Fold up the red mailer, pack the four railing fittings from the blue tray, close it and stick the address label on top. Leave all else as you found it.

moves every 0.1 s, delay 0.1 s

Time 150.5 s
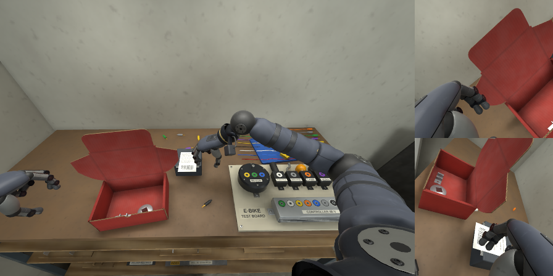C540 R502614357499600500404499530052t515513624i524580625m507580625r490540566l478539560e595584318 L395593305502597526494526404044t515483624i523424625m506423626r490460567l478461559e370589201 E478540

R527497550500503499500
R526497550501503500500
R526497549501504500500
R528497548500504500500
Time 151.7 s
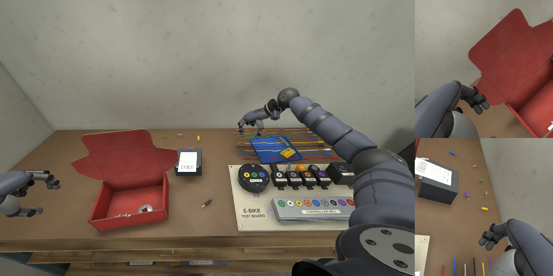C540 R554612393500600500415500552052t515513624i524580625m507580625r490540566l478539560e607574311 L395593305502597526494526404044t515483624i523424625m506423626r490460567l478461559e370589201 E478540

R557500500500509500500
R557501501500509500500
R556504501500510499500
R555507502500512499500
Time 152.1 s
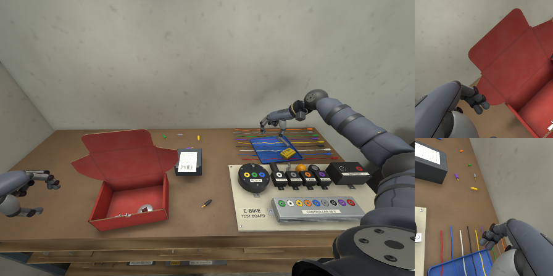C539 R579612393500600500423500564052t515513624i524580625m507580625r490540566l478539560e615569303 L395593305502597526494526404044t515483624i523424625m506423626r490460567l478461559e370589202 E478540

R555510503500513500500
R556510503500514500500
R556511503500514500500
R555510503500514500500
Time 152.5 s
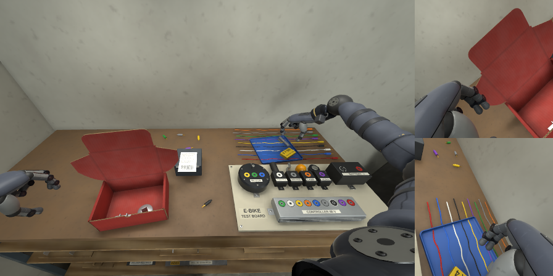C540 R603617394499600500438500578052t515513624i524580625m507580625r490540566l478539560e618567299 L395593305502597526494526404044t515483624i523424625m506423626r490460567l478461559e370589202 E478540

R542508502500510499500
R520504501500505499500
hold
R499500500
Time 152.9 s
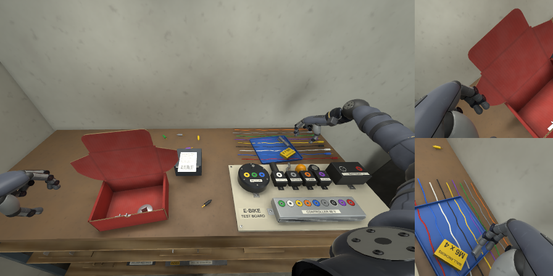C540 R614619395500600500446500584052t515513624i524580625m507580625r490540566l478539560e618567298 L395593305502597526494526404044t515483624i523424625m506423626r490460567l478461559e370589201 E478540

hold
R496509500t500499500i500502500m500502500
R488524502500499500500
R482535503m500501500e495511504
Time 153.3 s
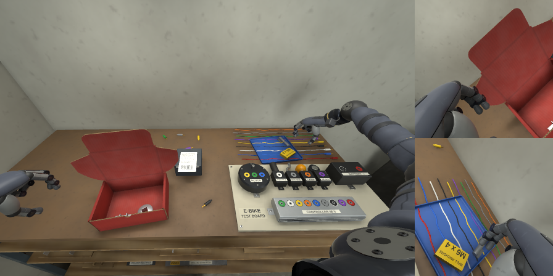C539 R612624395500600500445500584054t515512624i524581625m507582625r490540566l478539560e618569299 L395593305502597526494526404044t515483624i523424625m506423626r490460567l478461559e370589202 E478540

R481538503500499500500
R485535502
R491532501
R496527500
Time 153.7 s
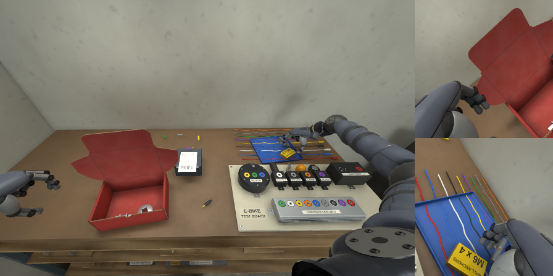C540 R606639396500600500444500583054t515512624i524582625m507582625r490540566l478539560e615575301 L395593305502597526494526404044t515483624i523424625m506423626r490460567l478461559e370589201 E478540

R498525500
R499518500
R500508500
hold
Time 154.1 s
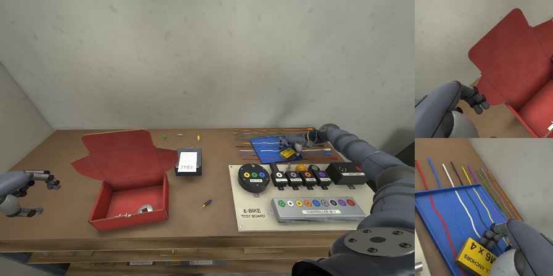C540 R605647396500600500444500583054t515512624i524582625m507582625r490540566l478539560e613579302 L395593305502597526494526404044t515483624i523424625m506423626r490460567l478461559e370589201 E478540

hold
Rt500505500i500495500m500495500
hold
Rt500505500i500495500m500495500
Rt500504500i500495500m500495500
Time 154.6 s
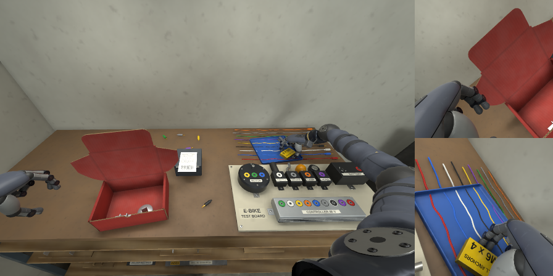C540 R605647396500600500444500583046t515516624i524577625m507577625r490540566l478539560e613579302 L395593305502597526494526404044t515483624i523424625m506423626r490460567l478461559e370589201 E478540

Rt500504500i500495500m500495500
Rt500504500i500495500m500495500
Rt500499500i500498500m500495500
Rt500506499i500498499m500498499l501500499
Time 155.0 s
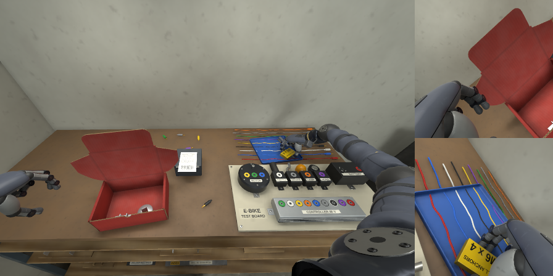C540 R605647396500600500444500583040t515517625i524573625m507572626r490540566l478539560e613579302 L395593305502597526494526404044t515483624i523424625m506423626r490460567l478461559e370589201 E478540

Rt501513498i499495499m500496498r500500497l501500497
Rt501519496i499493498m499494497
Ri499493499m499493498r500500497l501500497
Ri499491499m500491498r500500497l501500497
Rm500491498r500500497
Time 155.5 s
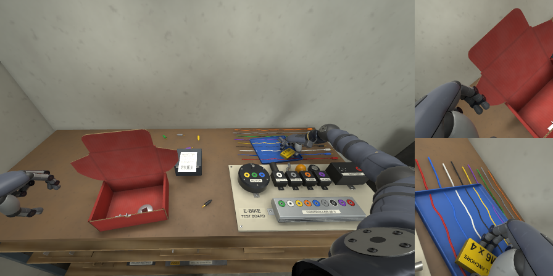C540 R605647396500600500444500583037t515521624i523573625m506572625r490540563l479539556e613579302 L395593305502597526494526404044t515483624i523424625m506423626r490460567l478461559e370589201 E478540

Rr500500497l500500498
Rr500500497l500500498
R499491499
R498474499500499500500r500501498l500501498
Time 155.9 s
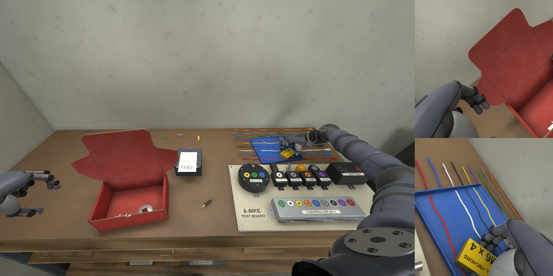C540 R605646396500600500444500583036t515520624i523572626m506572625r491540559l479539554e613578301 L395593305502597526494526404044t515483624i523424625m506423626r490460567l478461559e370589201 E478540

R493461496500498500500
R485457491500497500500
R476458486500495500500t501517497r499501499l500501499
R469460484500494500500
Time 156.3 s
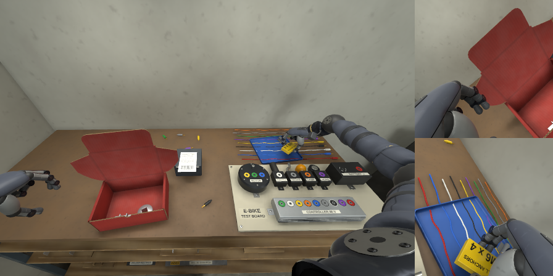C540 R601631394500600500441500581036t515520624i523572626m506572625r491541557l479540552e619568297 L395593305502597526494526404044t515483624i523424625m506423626r490460567l478461559e370589201 E478540

R462466483500492500500
R455475484499490501500r500501499l500501499
R450482485499488501500
R448486486500487500500
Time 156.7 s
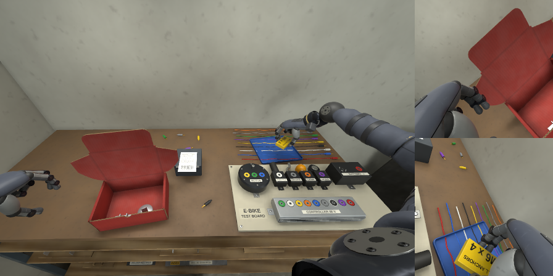C539 R583618387500600500431500573036t515520624i523572626m506572625r490542556l478541551e621563295 L395593305502597526494526404044t515483624i523424625m506423626r490460567l478461559e370589202 E478540

R447488487500487500500
R446489488500488501500e490511514
R445492489500489501500
R444495491500491500500
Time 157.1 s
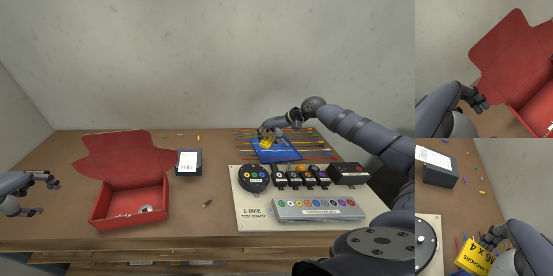C540 R560612381500600500419500559036t515520624i523572626m506572625r490542556l478542551e617568300 L395593305501597526494526404044t515483624i523424625m506423626r490460567l478461559e370589202 E478540

R444498493500492500500
R444499494500493501500
R444500494500493501500
R444500493500493500500
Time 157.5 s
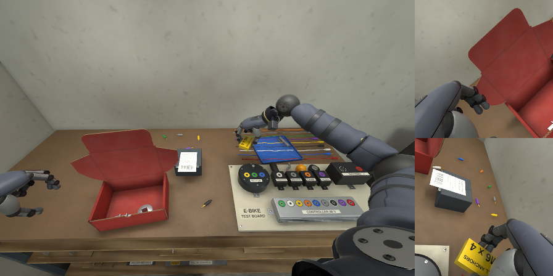C540 R536612378500600500413500549036t515520624i523572626m506572625r490542556l478542551e607577310 L395593305501597526494526404044t515483624i523424625m506423626r490460567l478461559e370589201 E478540

R447500488500493500500
R452501480500494500500
R460502469500495500500
R467502459500495501500
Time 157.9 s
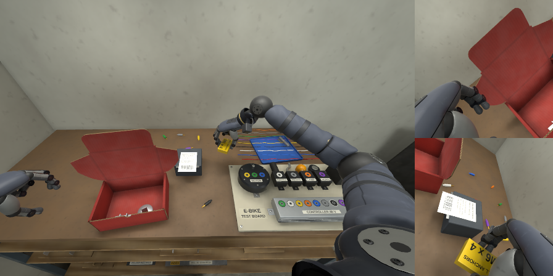C540 R514612372500600500408500540036t515520624i523572626m506572625r490542556l478542551e597582317 L395593305502597526494526404044t515483624i523424625m506423626r490460567l478461559e370589201 E478540

R471503453500495501500
R471504452500495500500e496504501
R471504451500495500500
R471504451500495500500
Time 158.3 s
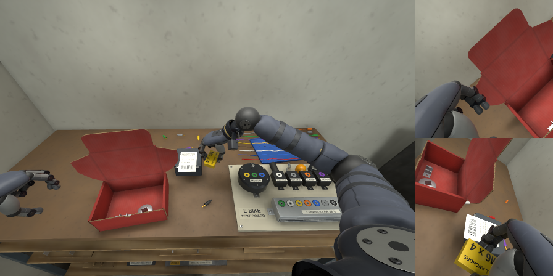C539 R500614352500600501406500533036t515520624i523572626m506572625r490542556l478542551e595585317 L395593305502597526494526404044t515483624i523424625m506423626r490460567l478461559e370589201 E478540

R470504454499495500500
R467504459499495500500
R461504469500494501500
R454504481500492500500
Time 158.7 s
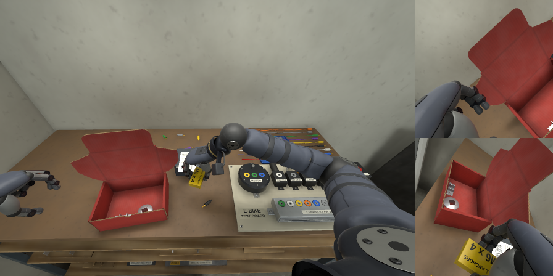C539 R487616333500600500403500526036t515520624i523572626m506572625r490542556l478542551e584591321 L395593305502597526494526404044t515483624i523424625m506423626r490460567l478461559e370589202 E478540

R448503490499491500500
R444503496500490500500
R444503498500490500500
R444503498500491501500
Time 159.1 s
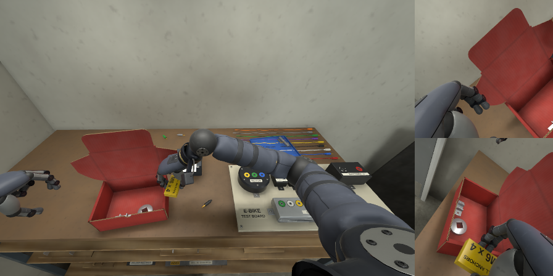C540 R464617330500600500401500512036t515520624i523572626m506572625r490542556l478542551e560595327 L395593305502597526494526404044t515483624i523424625m506423626r490460567l478461559e370589201 E478540

R444503498500491501500
R444503498500490501500
R445504498500490501500
R447506499501491501500
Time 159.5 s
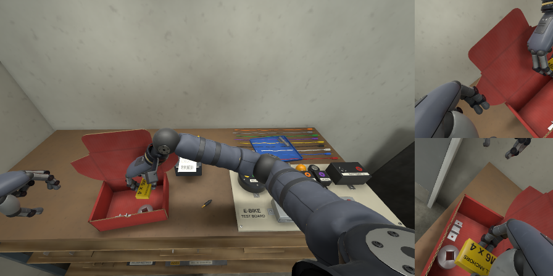C540 R440619329500600499400500498036t515520624i523572626m506572625r490542556l478542551e536593327 L395593305501597526494526404044t515483624i523424625m506423626r490460567l478461559e370589201 E478540

R454512500501493501500
R466522501500495501500
R479531503500497501500
R489538504
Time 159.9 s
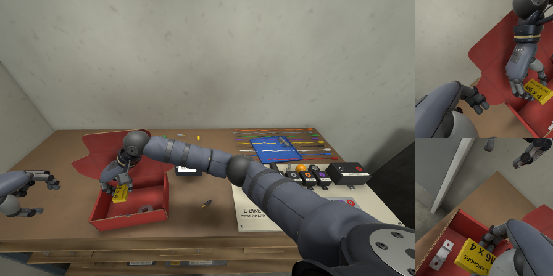C539 R422626329500600500401500488036t515520624i523572626m506572625r490542556l478542551e522593323 L395593305502597526494526404044t515483624i523424625m506423626r490460567l478461559e370589202 E478540

R495537504
R498532503
R499527501
R500524500
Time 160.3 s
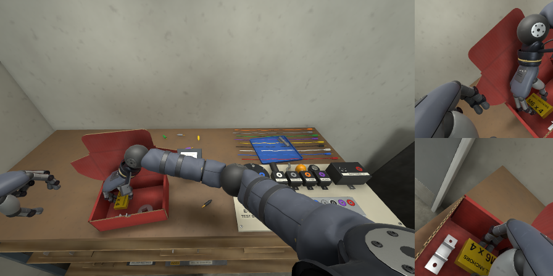C540 R419641330500600500401500487036t515520624i523572626m506572625r490542556l478542551e520599319 L395593305502597526494526404044t515483624i523424625m506423626r490460567l478461559e370589201 E478540

R501517500
R501508501
hold
hold
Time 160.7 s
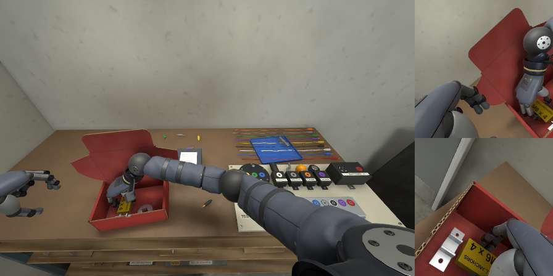C540 R419647330499600500401499487036t515520624i523572626m506572625r490542556l478542551e520600318 L395593305502597526494526404044t515483624i523424625m506423626r490460567l478461559e370589201 E478540

Rt500513497i500493498m500494498r500501500
R501500500500500499500t500504500i500498500m500498500
Rt500499500i500501500m500501500r500499500
R500500500t500498500i500502500m500502500r500499500
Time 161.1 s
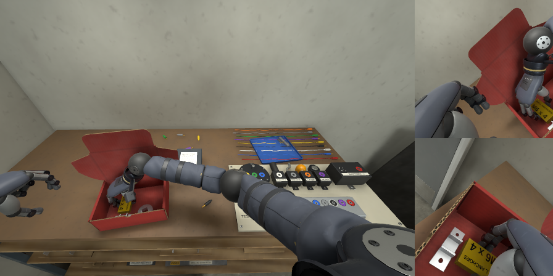C540 R419647330500600500401500487039t515518625i524573626m506573626r490542556l478542551e520600318 L395593305502597526494526404044t515483624i523424625m506423626r490460567l478461559e370589201 E478540

Rt500497500i500503500m500503500
Rt500496500i500504500m500504500
Ri500504500m500505500r500499502l500499503
Rt500499500m500505500r500499506
R500497500r500499505l501498506
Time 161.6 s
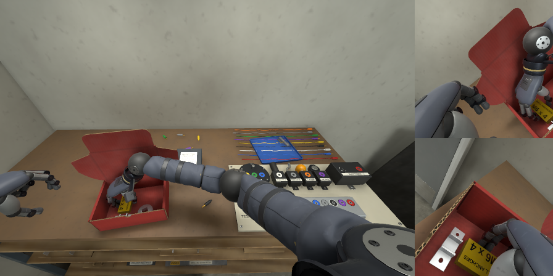C540 R419647330500600500401500487048t515515625i524578626m506578625r490541558l478541553e520600318 L395593305502597526494526404044t515483624i523424625m506423626r490460567l478461559e370589201 E478540

R501481500l500499503e503491508
R502462499500501500500t500497500i500504500m500504500r500500502
R506452498501502500500t500488500i500512500m500511500r500500502l500500502
R511452496501504500500t500480500i500520500m500518500
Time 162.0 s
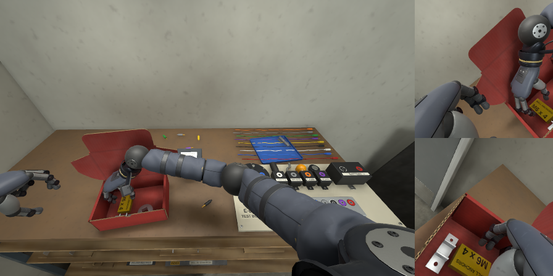C540 R420633330500600501401500489057t515511625i524583626m507584625r490540563l478540556e522595322 L395593305502597526494526404044t515483624i523424625m506423626r490460567l478461559e370589201 E478540

R523461497501506500500t500481500i500517500m500517500r500500502
R536473498501507500500i500510500r500500502l500500502
R547484501501508500500r500500502
R554491502501509500500i500501500
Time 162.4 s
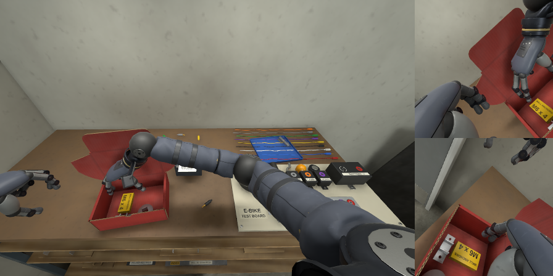C540 R434620329500600503400500499093t514493624i524601626m507601625r490540565l478540559e535594327 L395593305502597526494526404044t515483624i523424625m506423626r490460567l478461559e370589202 E478540

R557495502501509500500l501499501
R557495502501509499500
R557496502501509499500
R557496503501510499500
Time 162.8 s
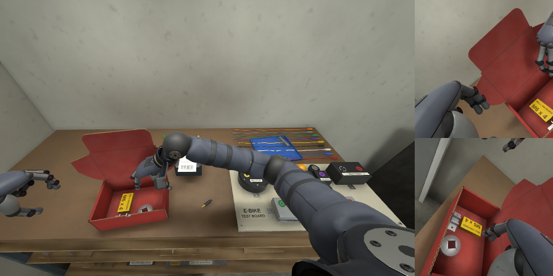C540 R459618330500600505401499513093t514492624i524601626m507601625r490540566l479539560e558595327 L395593305502597526494526404044t515483624i523424625m506423626r490460567l478461559e370589201 E478540

R557496503501510499500
R557495504501509499500e556488489
R555496508501510499500
R553496513502511499500
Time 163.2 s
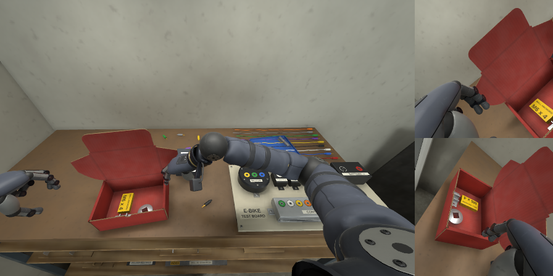C540 R483616332501600507404499528093t514492624i524601626m507601625r490540566l479539560e582591322 L395593305502597526494526404044t515483624i523424625m506423626r490460567l478461559e370589201 E478540

R550496521502513499500
R548495528502514499500
R546496532502514499500
R546496533502514498500
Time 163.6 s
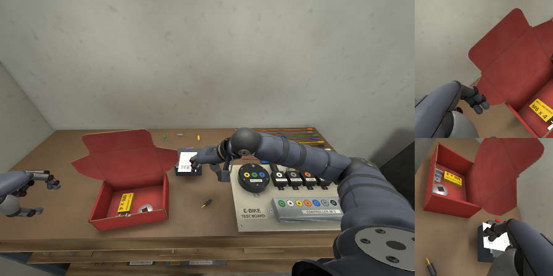C540 R504614343504599510411499547093t514492624i524601626m507601625r490540566l479539560e601583313 L395593305502597526494526404044t515483624i523424625m506423626r490460567l478461559e370589201 E478540

R546496533502515498500
R546496533502515499500
R546496533502514499500
R546497533502513498500
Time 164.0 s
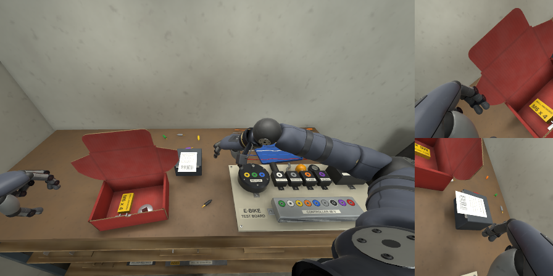C540 R525612357508599511424499565093t514492624i524601626m507601625r490540566l479539560e613573305 L395593305502597526494526404044t515483624i523424625m506423626r490460567l478461559e370589201 E478540

R546499533502511498500
R545499533502510499500
R546499533502510499500
R546500533502509499500
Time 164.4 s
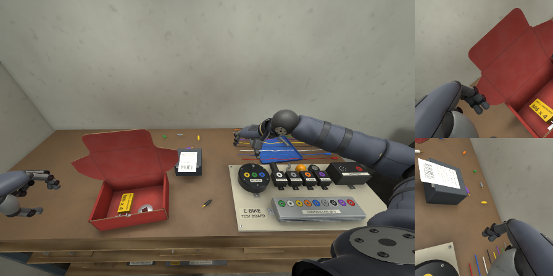C540 R545612371512599512435499576093t514492624i524601626m507601625r490540566l479539560e619566298 L395593305502597526494526404044t515483624i523424625m506423626r490460567l478461559e370589201 E478540

R546500533501509499500
R546500533501509498500
R546501533501509498500
R546502533501509499500
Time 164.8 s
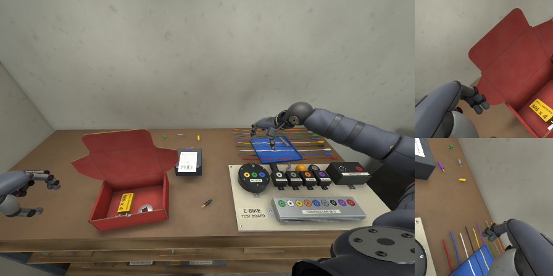C540 R565612385515598511446499584093t514492624i524601626m507601625r490540566l479539560e620563297 L395593305502597526494526404044t515483624i523424625m506423626r490460567l478461559e370589201 E478540

R546504533502509499500
R545506532502508498500
R545506532501508498500
R545506533501508498500e490509513
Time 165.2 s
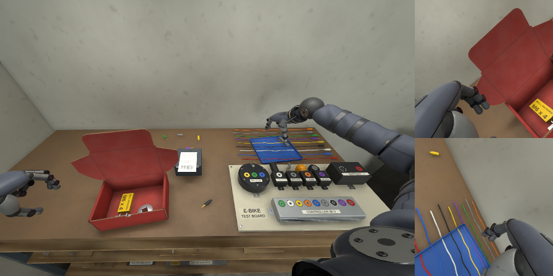C539 R585614399518598511457498590093t514492624i524601626m507601625r490540566l479539560e618567299 L395593305502597526494526404044t515483624i523424625m506423626r490460567l478461559e370589202 E478540

R545507533501508498500
R545507534501508498500
R546507533501507499500
R542507531501507499500
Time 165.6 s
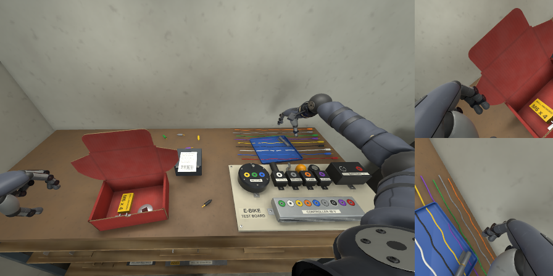C540 R605617413521597509467498594093t514492624i524601626m507601625r490540566l479539560e610572308 L395593305502597526494526404044t515483624i523424625m506423626r490460567l478461559e370589202 E478540

R526505519
R508501507501502498500
hold
hold
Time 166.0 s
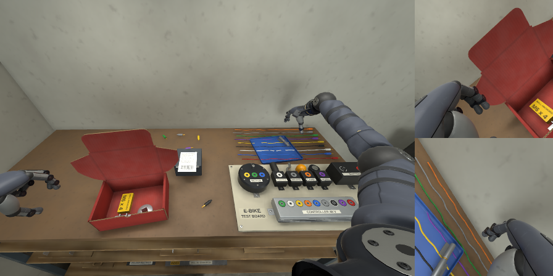C540 R612618418523597509471498596093t514492624i524601626m507601625r490540566l479539560e606573313 L395593305502597526494526404044t515483624i523424625m506423626r490460567l478461559e370589201 E478540

hold
R500501500
R499509500
R497524501500501500500
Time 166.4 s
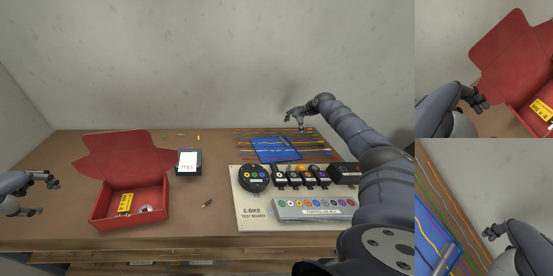C540 R612619418523597509471498596093t514492624i524601626m507601625r490540566l479539560e606573312 L395593305502597526494526404044t515483624i523424625m506423626r490460567l478461559e370589201 E478540

R496535501500502500500
R496539501500503500500
R497536501
R498529501500501500500
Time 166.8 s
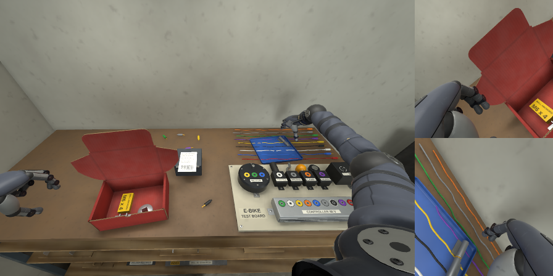C540 R610635419523597508474498597093t514492624i524601626m507601625r490540566l479539560e602579313 L395593305502597526494526404044t515483624i523424625m506423626r490460567l478461559e370589201 E478540

R499523500500501500500
R499521500
R501516497
R502508493
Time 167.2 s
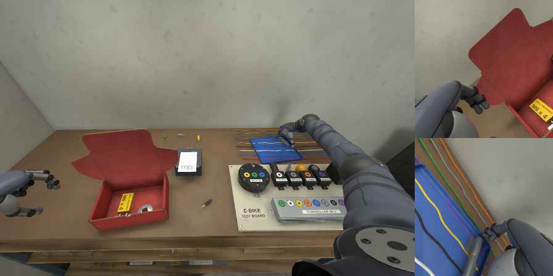C540 R610644418523597508475498597093t514492624i524601626m507601625r490540566l479539560e600583314 L395593305502597526494526404044t515483624i523424625m506423626r490460567l478461559e370589201 E478540

R504502491
R503503492
R502503493i500498500
R501503494
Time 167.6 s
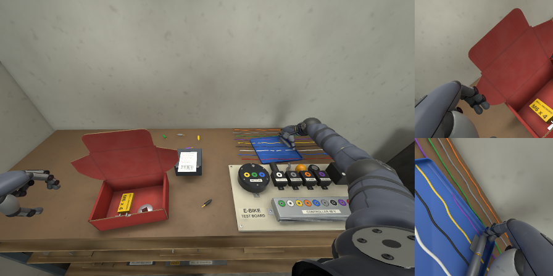C540 R611645415523597508475498597093t514492624i524601625m507601625r490540566l479539560e603583311 L395593305502597526494526404044t515483624i523424625m506423626r490460567l478461559e370589202 E478540

R501502496i500498500
R501501498
hold
Ri499500500
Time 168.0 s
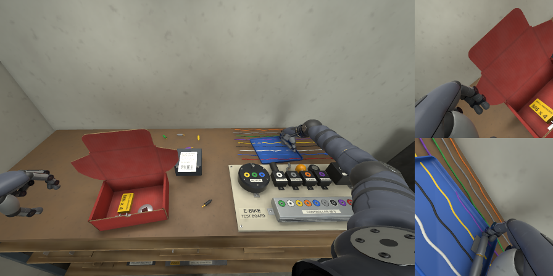C540 R612646414523597508475498597093t514492624i524600625m507601625r490540566l479539560e604583310 L395593305502597526494526404044t515483624i523424625m506423626r490460567l478461559e370589202 E478540

Ri500501500
R499500500500498500500
R498500502500496500500
R497500503501495500500t501504500i500495500m500495500
hold
